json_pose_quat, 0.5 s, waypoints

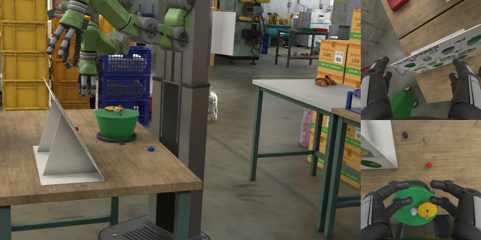R 377 -20 169, 3 -2 -100, -40 -92 1, 34, tips 19 -25 131, 18 25 130, -18 25 131, -18 -25 131. L 632 247 370, 34 3 -94, -72 -63 -28, 126, tips 18 74 147, 18 -74 147, -18 -74 147, -18 74 147. Base. Camera 1467 1708 572, -66 -71 -23, -74 67 5
{"right": {"position": [0.377, -0.020, 0.169], "rotation": [0.009, 0.979, -0.202, 0.018], "gripper": 0.034, "thumb": [0.019, -0.025, 0.131], "index": [0.018, 0.025, 0.130], "middle": [-0.018, 0.025, 0.131], "ring": [-0.018, -0.025, 0.131]}, "left": {"position": [0.632, 0.247, 0.370], "rotation": [0.086, -0.892, 0.419, -0.148], "gripper": 0.126, "thumb": [0.018, 0.074, 0.147], "index": [0.018, -0.074, 0.147], "middle": [-0.018, -0.074, 0.147], "ring": [-0.018, 0.074, 0.147]}, "base": [0.000, 0.000, 0.000]}

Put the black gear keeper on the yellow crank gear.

{"right": {"position": [0.423, -0.066, 0.160], "rotation": [-0.021, 0.937, -0.348, 0.007], "gripper": 0.035}, "left": {"position": [0.631, 0.247, 0.370], "rotation": [0.087, -0.891, 0.419, -0.150]}}
